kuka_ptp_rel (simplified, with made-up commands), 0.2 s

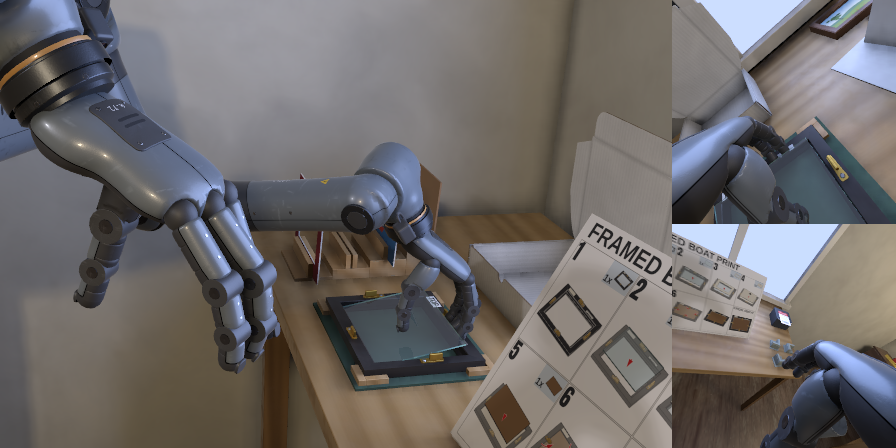R joints 38 92 -22 113 -101 70 -145, 528 -274 341, 0 0 -100, 100 0 0, 96, tips 17 -13 122, 29 106 123, 6 107 125, -18 107 121. L joints 8 18 -4 97 0 -82 42, 552 354 43, -12 -9 -99, -81 -56 15, 65, tips 17 -6 123, 27 -87 125, 6 -87 125, -16 -87 121. Torso joints 748. Base. Camera 789 -700 587, -32 88 -35, 93 36 5

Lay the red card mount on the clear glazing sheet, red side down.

R: PTP_REL {A1 -0.05, A2 0.07, A3 0.04, A4 0.05, A5 0.04, A6 -0.04, A7 0.02}
L: PTP_REL {A1 0.65, A2 0.29, A3 0.29, A4 -0.82, A5 0.40, A6 0.20, A7 -0.26}
L: GRIP(64.4)
